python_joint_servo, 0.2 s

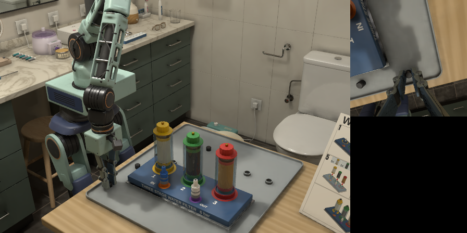R joints 8 40 -35 119 43 34 -74, 359 -255 28, 0 0 -100, 0 -100 0, 17. Torso joints 435. Base. Camera 1167 -946 794, -55 70 -47, 79 61 -2
arm.servo_j([0.148, 0.703, -0.613, 2.084, 0.747, 0.586, -1.298])
arm.gripper.move(0.017)
torso.move(0.435)
base.move(0.000, 0.000, 0.000)

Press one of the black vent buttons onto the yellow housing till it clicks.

arm.servo_j([0.110, 0.656, -0.659, 2.088, 0.698, 0.628, -1.256])
arm.gripper.move(0.010)
